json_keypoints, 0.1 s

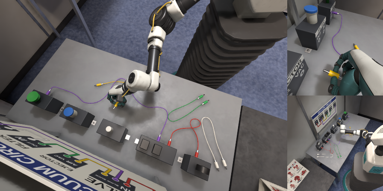R 371 -669 70, 42 -11 -90, -50 -86 -13, 2, tips 18 33 106, 20 55 109, 6 45 62, -10 43 56, -22 42 51. Base. Camera 567 -541 718, -35 2 -94, 3 100 0
{"arm": {"points": [320.2, -655.9, 177.8, 376.1, -659.6, 71.1, 364.9, -678.8, 68.3], "thumb": [17.7, 32.7, 106.4], "index": [20.5, 55.4, 108.9], "middle": [6.5, 44.9, 62.5], "ring": [-10.3, 43.0, 55.7], "little": [-21.9, 41.8, 50.9]}, "base": [0.0, 0.0, 0.000]}

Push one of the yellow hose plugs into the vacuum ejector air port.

{"arm": {"points": [361.5, -630.5, 151.3, 421.3, -628.1, 46.8, 413.1, -646.1, 43.7], "thumb": [18.7, 34.7, 104.4], "index": [20.5, 46.4, 103.9], "middle": [6.6, 44.3, 63.0], "ring": [-10.7, 43.5, 55.4], "little": [-21.5, 41.5, 51.4]}, "base": [0.1, 0.0, 0.000]}
